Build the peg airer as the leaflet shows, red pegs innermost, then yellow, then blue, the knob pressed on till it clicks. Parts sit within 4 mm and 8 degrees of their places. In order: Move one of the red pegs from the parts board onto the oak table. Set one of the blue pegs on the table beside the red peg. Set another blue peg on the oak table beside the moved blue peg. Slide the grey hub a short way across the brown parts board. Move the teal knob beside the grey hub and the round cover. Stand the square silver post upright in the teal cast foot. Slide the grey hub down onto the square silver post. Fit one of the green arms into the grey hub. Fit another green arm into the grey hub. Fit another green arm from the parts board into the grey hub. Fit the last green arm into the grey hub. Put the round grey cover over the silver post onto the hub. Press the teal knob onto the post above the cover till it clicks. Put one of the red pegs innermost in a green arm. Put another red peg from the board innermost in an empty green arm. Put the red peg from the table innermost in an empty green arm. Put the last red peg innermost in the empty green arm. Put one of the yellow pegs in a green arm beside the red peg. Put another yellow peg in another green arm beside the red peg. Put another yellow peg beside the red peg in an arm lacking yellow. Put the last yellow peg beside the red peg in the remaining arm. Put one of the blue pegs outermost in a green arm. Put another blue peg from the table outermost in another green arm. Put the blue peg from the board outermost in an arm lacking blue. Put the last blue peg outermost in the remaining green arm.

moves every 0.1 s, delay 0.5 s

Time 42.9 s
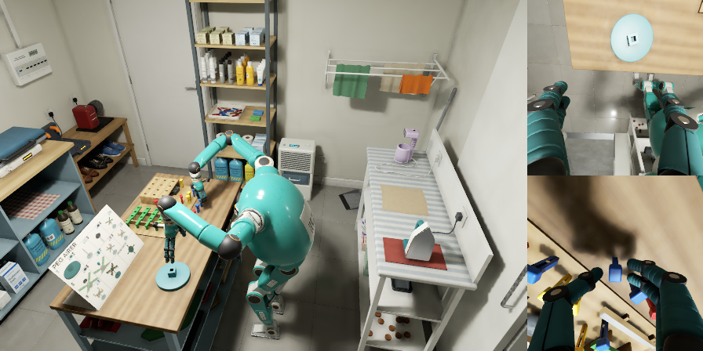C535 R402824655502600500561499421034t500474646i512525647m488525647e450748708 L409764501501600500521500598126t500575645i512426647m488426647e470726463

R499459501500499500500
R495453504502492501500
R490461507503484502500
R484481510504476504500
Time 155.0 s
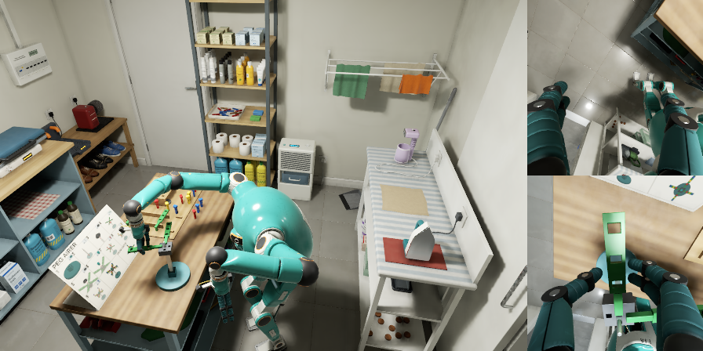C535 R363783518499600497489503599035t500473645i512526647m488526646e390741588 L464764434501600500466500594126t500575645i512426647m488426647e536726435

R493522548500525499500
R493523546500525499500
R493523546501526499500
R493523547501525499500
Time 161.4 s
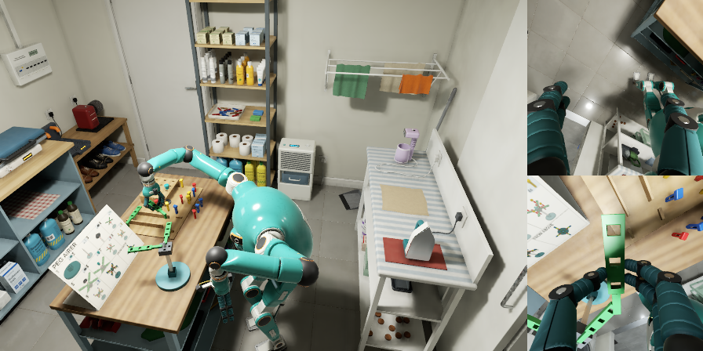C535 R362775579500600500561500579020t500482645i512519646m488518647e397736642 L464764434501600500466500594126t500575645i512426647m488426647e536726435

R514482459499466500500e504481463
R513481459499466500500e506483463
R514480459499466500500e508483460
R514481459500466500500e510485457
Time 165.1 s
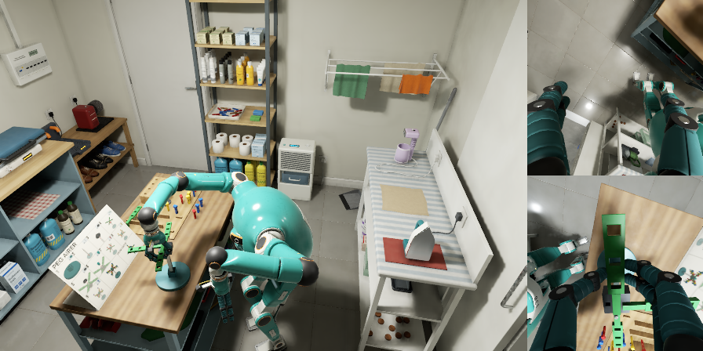C535 R388776498503600497401503487020t500482645i512519646m488518647e401730572 L464764434501600500466500594126t500575645i512426647m488426647e536726435

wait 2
R500507500
R501513500
R501513500
R500509500499499500500
R500505500
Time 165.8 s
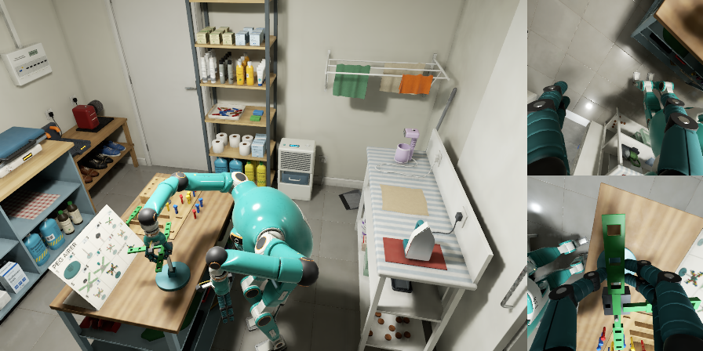C535 R388777498503600497401502487020t500482645i512519646m488518647e401731572 L464764434501600500466500594126t500575645i512426647m488426647e536726435

hold
hold
Rt500509497i500493498m500492497
Rt500503499i500498499m500497499
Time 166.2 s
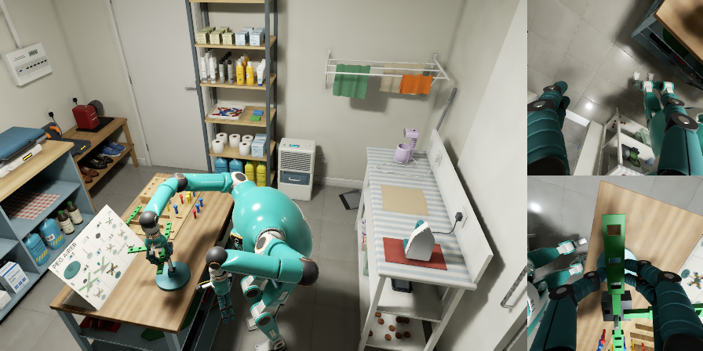C535 R389781498503600497401503487020t500482645i512519646m488518647e399733573 L464764434501600500466500594126t500575645i512426647m488426647e536726435

Rt500499500i500501500m500501500
Rt500498500i500502500m500502500
Rt500497500i500503500m500503500
Rt500496500i500504500m500504500
Rt500494500i500505500m500506500
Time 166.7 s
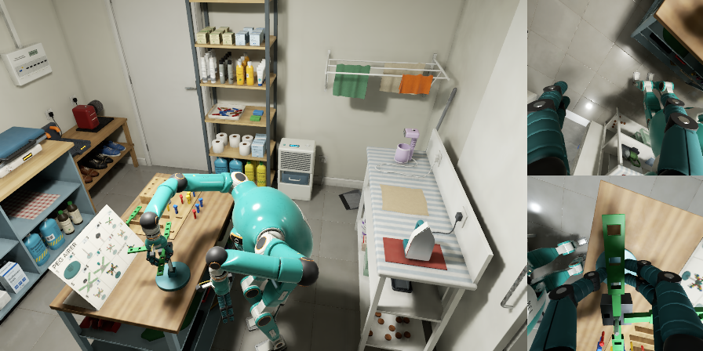C535 R389783498503600496401502487020t500482645i512519647m488518647e399733573 L464764434501600500466500594126t500575645i512426647m488426647e536726435

hold
Rm500503500
hold
hold
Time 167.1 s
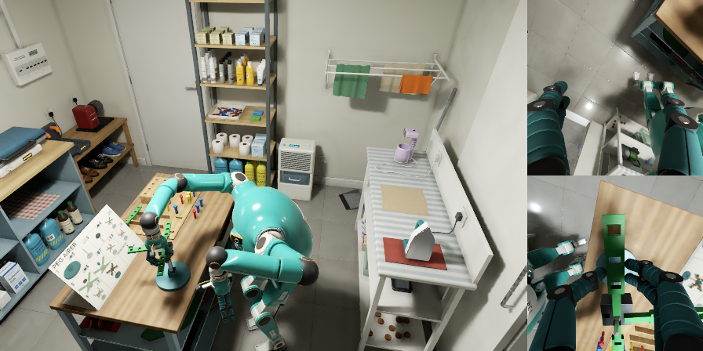C535 R389783498503600496401502487026t500479645i512522647m488521647e399733573 L464764434501600500466500594126t500575645i512426647m488426647e536726435

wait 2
R500499500
R500496500
R500478500
R499459501
R497453510500501500500e511475503
R494462522501503500500e504478515
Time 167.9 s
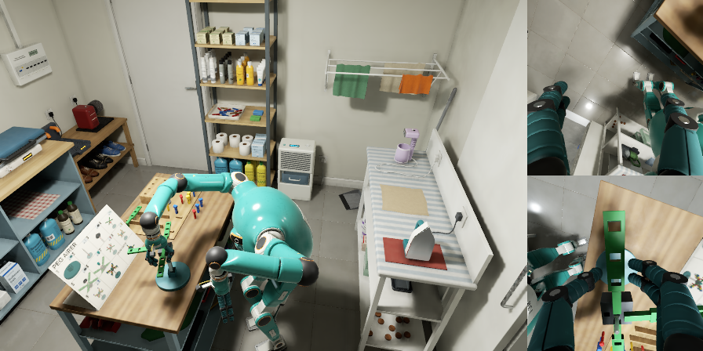C535 R389783498503600496401502487036t500473645i512526647m488526647e399733573 L464764434501600500466500594126t500575645i512426647m488426647e536726435

R489481536501504500500
R486500546500505500500
R485509550500505500500
R486510550501505500500
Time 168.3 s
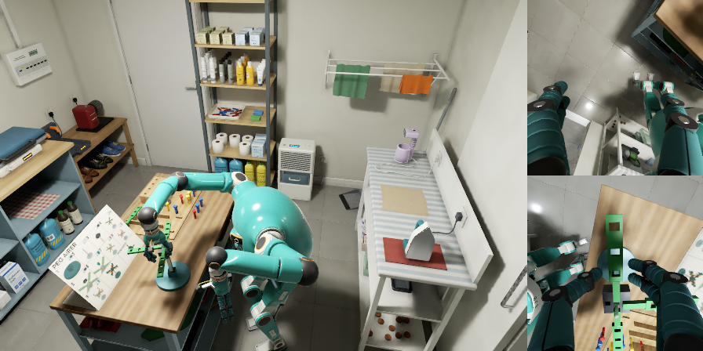C535 R388773498503600496401502487036t500473645i512526647m488526647e401730572 L464764434501600500466500594126t500575645i512426647m488426647e536726435

R486510550501505500500
R486510549501505500500
R485511549501505499500e497504547
R486511549501505499500
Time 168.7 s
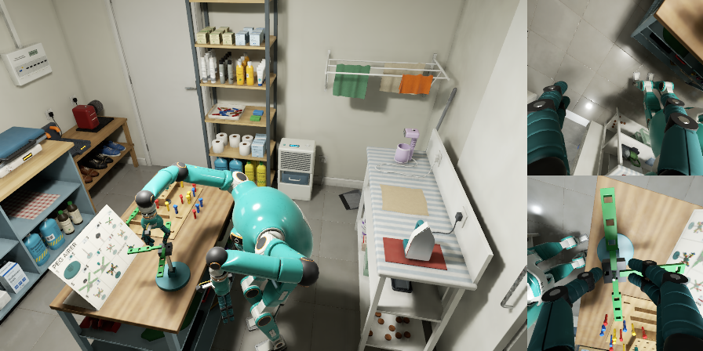C535 R385764512502600496400502492036t500473645i512526647m488526647e399724585 L464764434501600500466500594126t500575645i512426647m488426647e536726435

R486510550501505500500
R486510549501505500500
R485510550501505500500
R485510550501505500500
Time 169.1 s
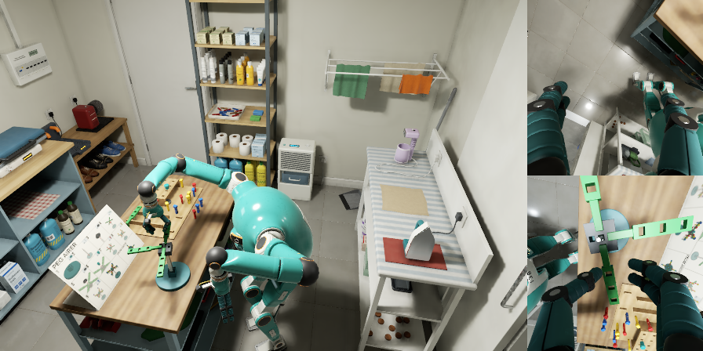C535 R379769534501600496400501500036t500473645i512526647m488526647e394726607 L464764434501600500466500594126t500575645i512426647m488426647e536726435

R486510550500506500500e512506539
R486510550500506500500e514506537
R486510549501505500500e514507533
R486511549501505500500e515508531
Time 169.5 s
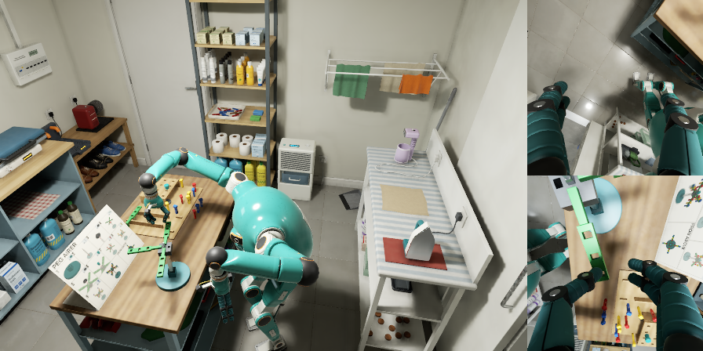C535 R373773555502600497400502507036t500473645i512526647m488526647e394729627 L464764434501600500466500594126t500575645i512426647m488426647e536725435

R486510550501505500500
R486511549501505500500
R485510549501505500500
R485510550500505500500
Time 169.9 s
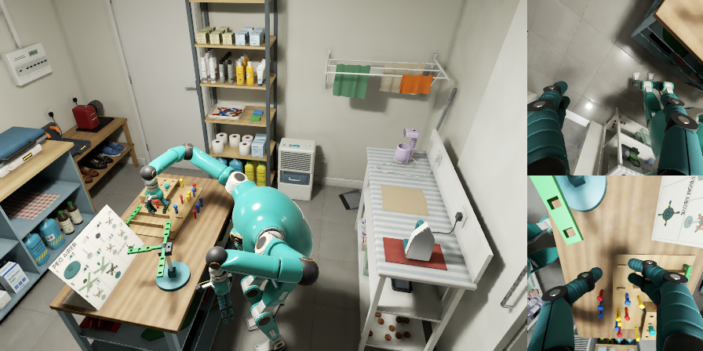C535 R367778577501600497401502516036t500473645i512526647m488526647e400732644 L464764434501600500466500594126t500575645i512426647m488426647e536725435

R486510550500505500500
R486510549501505500500
R486511549501505500500
R485511549501505501500
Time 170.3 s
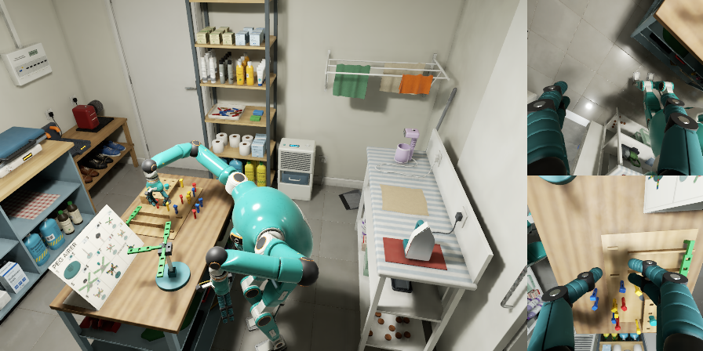C535 R361782598501600498403501523036t500473645i512526647m488526647e406736657 L464764434501600500466500594126t500575645i512426647m488426647e536726435

R485510550501505501500
R486510550501505500500
R486511549501505500500e505500504
R486511549501505501500
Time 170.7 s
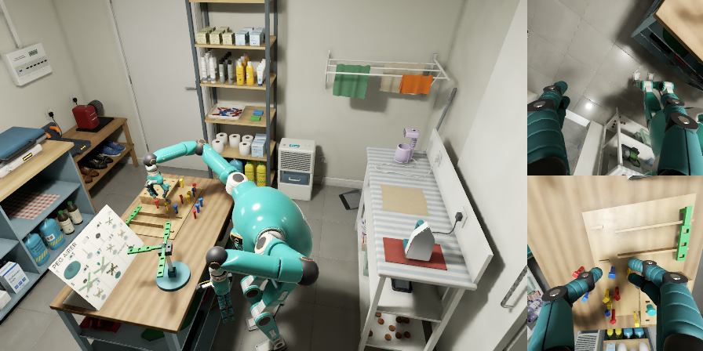C535 R355787620501600498405502530036t500473645i512526647m488526647e413739665 L464764434501600500466500594126t500575645i512426647m488426647e536726435

R485509549501505501500
R486511550501506500500
R486510549500506500500
R486510548501505501500
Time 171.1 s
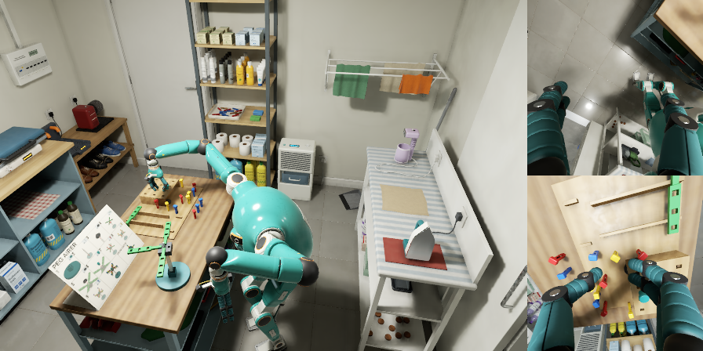C535 R349791641501600499407501537036t500473645i512526647m488526647e417741670 L464764434501600500466500594126t500575645i512426647m488426647e536726435

R486509544501504501500
R487509541501504501500
R491507530501503500500
R495503515
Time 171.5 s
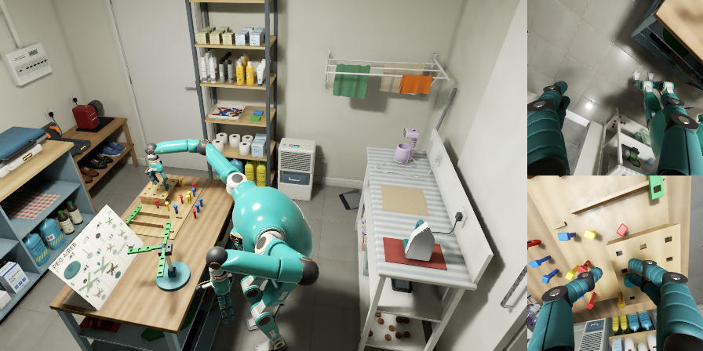C535 R343796663501600499411501545036t500473645i512526647m488526647e417742670 L464764434501600500466500594126t500575645i512426647m488426647e536726435

hold
hold
hold
B500500504
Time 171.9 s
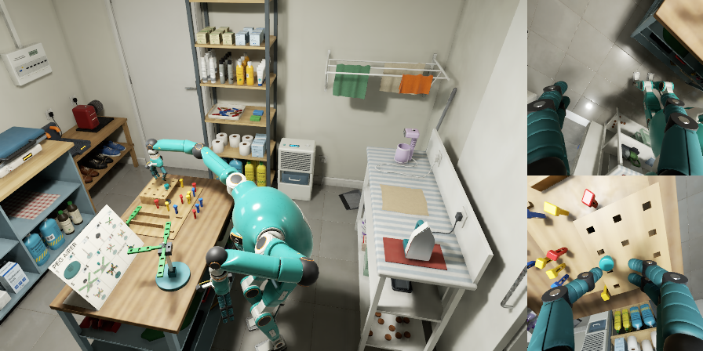C535 R338800682500600499414501551036t500473645i512526647m488526647e410746665 L464764434501600500466500594126t500575645i512426647m488426647e536726435

B499499517
B497497534
B496496549
B496496560
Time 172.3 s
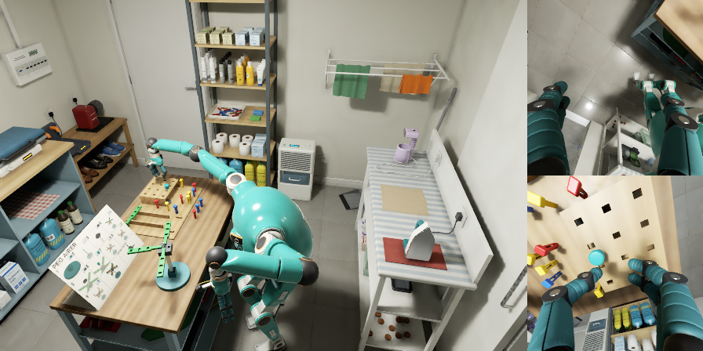C535 R337801686501600500414501552036t500473645i512526647m488526647e407748662 L464764434501600500466500594126t500575645i512426647m488426647e536726435

B495495565
B495495564
B496496559
B497497548
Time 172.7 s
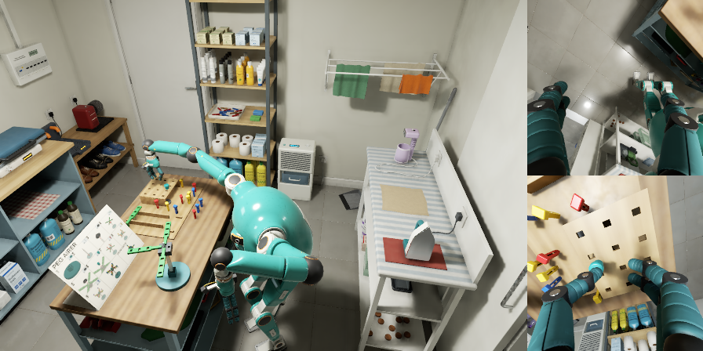C535 R331801678501600500412501547036t500473645i512526647m488526647e402748658 L471764433501600500461500592126t500575645i512426647m488426647e542726437

B498498532
B499499514
hold
hold
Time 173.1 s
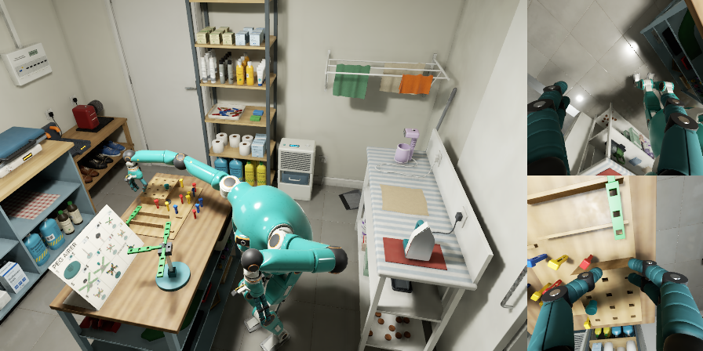C535 R313801647501600500405501530036t500473645i512526647m488526647e387748640 L496764432501600500445500583126t500575645i512426647m488426647e565726449

hold
hold
hold
R500519499
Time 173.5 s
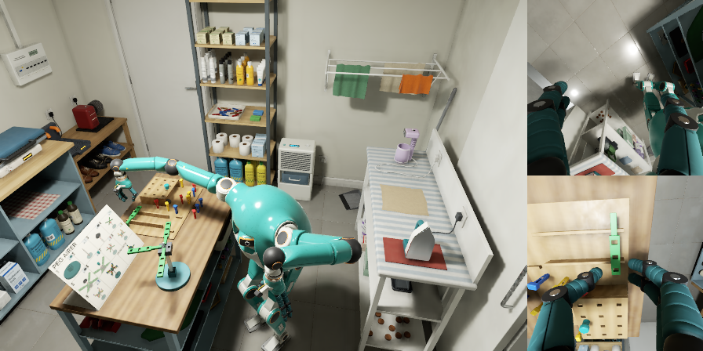C535 R306801628501600500402501520036t500473645i512526647m488526647e380748629 L510764433500600500436500577126t500575645i512426647m488426647e577726458

R500537498
R501543498
R500536498
R501522499
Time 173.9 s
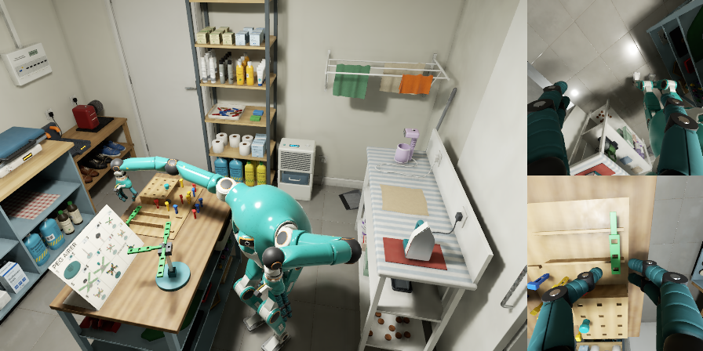C535 R306801629501600500402501521036t500473645i512526647m488526647e380748630 L510764433501600500437500577126t500575645i512426647m488426647e577726457

hold
R500500500
hold
hold
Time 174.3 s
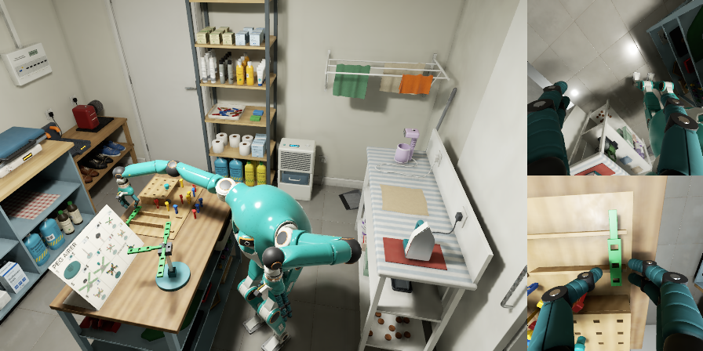C535 R306815628501600500402501521036t500473645i512526647m488526647e380752631 L510764433501600500437500577126t500575645i512426647m488426647e577726457

hold
hold
R500513499499500501500
R500525498
R499525499
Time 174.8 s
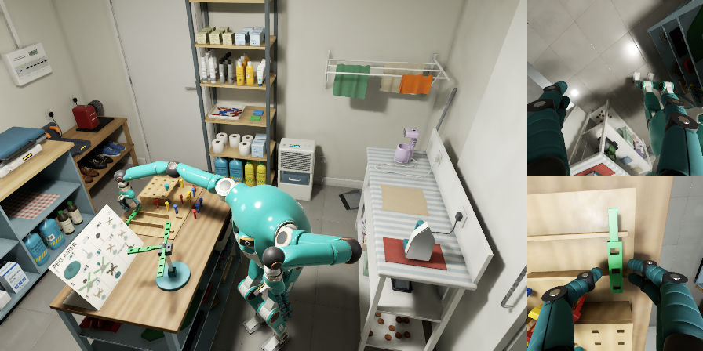C535 R306818628501600500402500521036t500473645i512526647m488526647e380754632 L510764433501600500437500577126t500575645i512426647m488426647e577726457

R499517499
R500509500
hold
hold
hold
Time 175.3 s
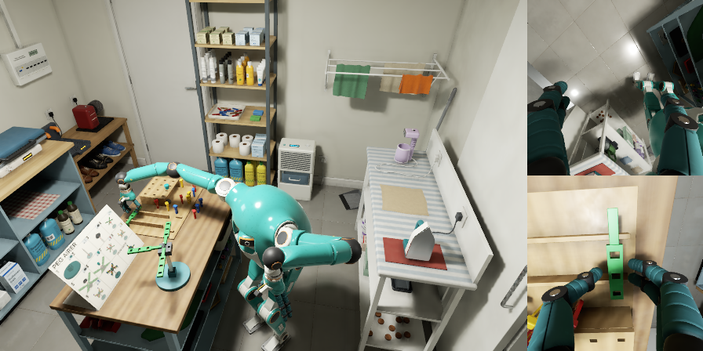C535 R306824627500600499402500520036t500473645i512526647m488526647e380755632 L510764433501600500437500577126t500575645i512426647m488426647e577726457

hold
Rt500505500i500495500m500495500
hold
Rt500505500i500495500m500495500
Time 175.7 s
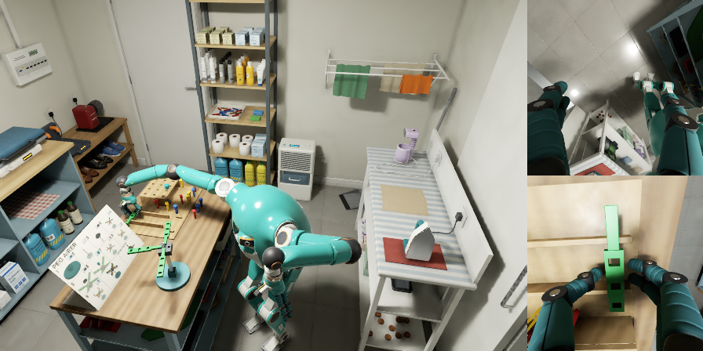C535 R306829627500600499402500521036t500473645i512526647m488526647e379757632 L510764433501600500437500577126t500575645i512426647m488426647e577726457

Rt500505500i500495500m500495500
Rt500505500i500495500m500495500
Rt500502499i500498499m500498499
Rt500510496i500492497m500492497
Rt500517493i500487495m500487495
R500488500t500518493i500486495m500487495
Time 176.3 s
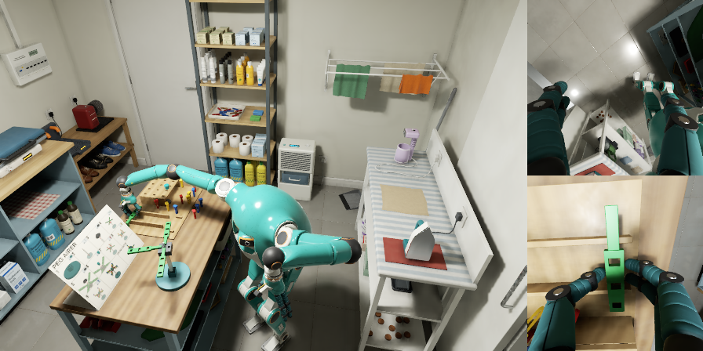C535 R306829627500600499402500520026t500478645i512521647m488521647e379757632 L510764433501600500437500577126t500575645i512426647m488426647e577726457

R500467500t500518493i500486495m500486495
R501451499499501500500
R505447495499502500500t500517493
R512454488500504500500t500516493
R522463479501507500500
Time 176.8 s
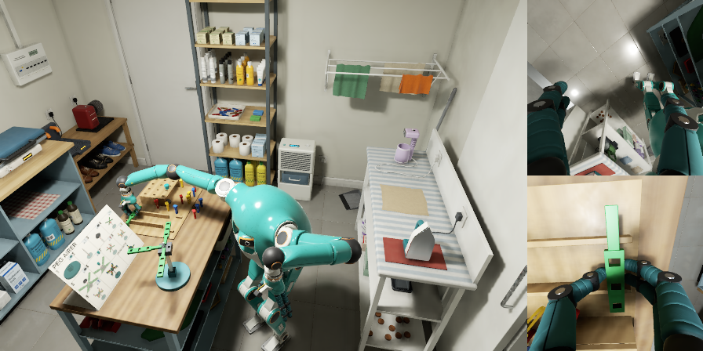C535 R306828627500600499402500521020t500481645i512519646m488519646e379757632 L510764433501600500437500577126t500575645i512426647m488426647e577726457

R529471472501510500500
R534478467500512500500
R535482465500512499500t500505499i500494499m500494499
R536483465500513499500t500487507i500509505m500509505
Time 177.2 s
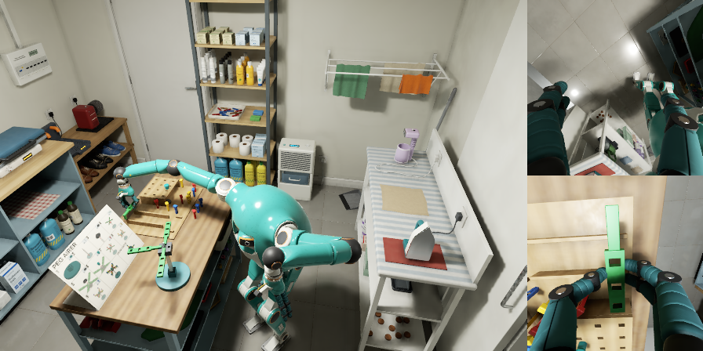C535 R306811626499600498402500522019t500482645i512519646m488519646e381751634 L510764433501600500437500577126t500575645i512426647m488426647e577726457

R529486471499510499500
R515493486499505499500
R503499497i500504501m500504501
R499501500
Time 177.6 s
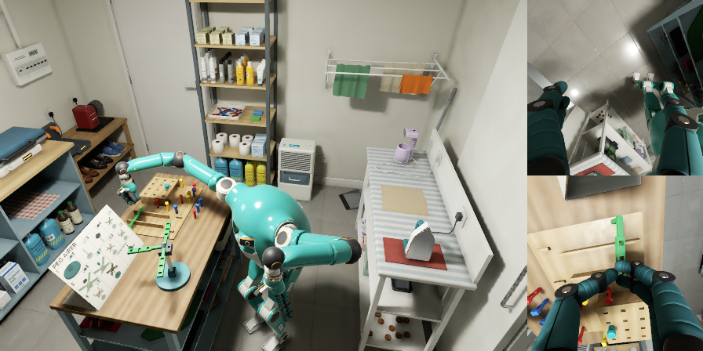C535 R318797615498600499406499535000t500496639i512507642m488507642e388744643 L510764433501600500437500577126t500575645i512426647m488426647e577726457

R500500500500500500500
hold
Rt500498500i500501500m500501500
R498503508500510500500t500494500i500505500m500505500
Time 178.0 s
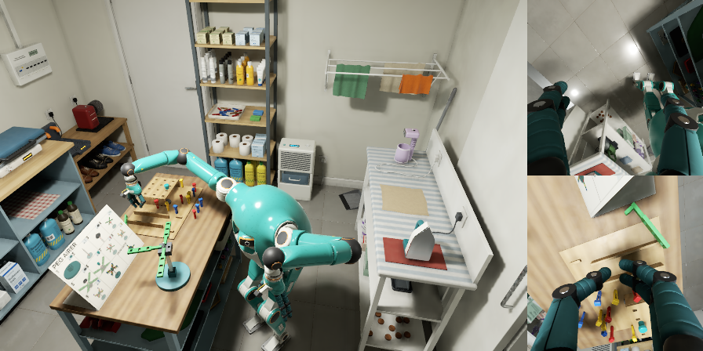C535 R329792604499600499412499547012t500485645i512514647m488514646e391742646 L510764433501600500437500577126t500575645i512426647m488426647e577726457

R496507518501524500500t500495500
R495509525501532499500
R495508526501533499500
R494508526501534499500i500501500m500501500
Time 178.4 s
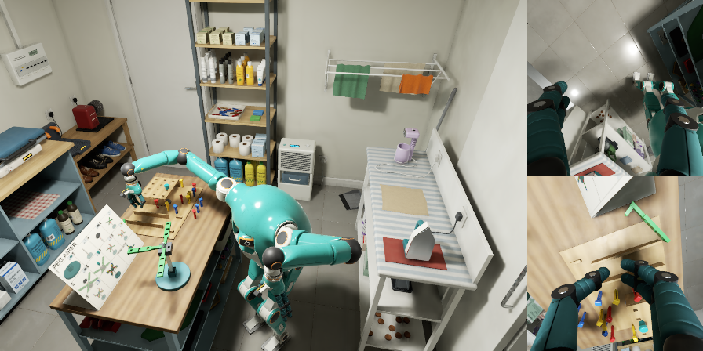C535 R329792604499600499412499547015t500483646i512516647m488516647e391742646 L510764433501600500437500577126t500575645i512426647m488426647e577726457

R495509525502534500500
R495509526502534500500
R495509526501533500500
R495509526501533499500
